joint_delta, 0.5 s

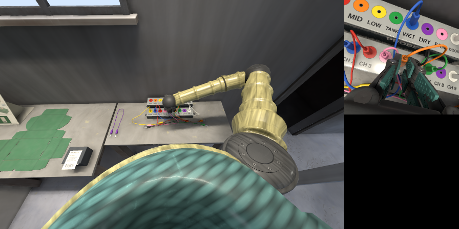R joints 76 63 74 126 39 78 -76, 622 -317 99, 40 -24 -89, -48 -88 2, 13. Torso joints 817. Base. Head -30 54. Camera 112 -38 836, 50 -29 -81, -51 -86 0

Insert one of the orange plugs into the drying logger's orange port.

R502501499490529484486487 B500500500 E501499
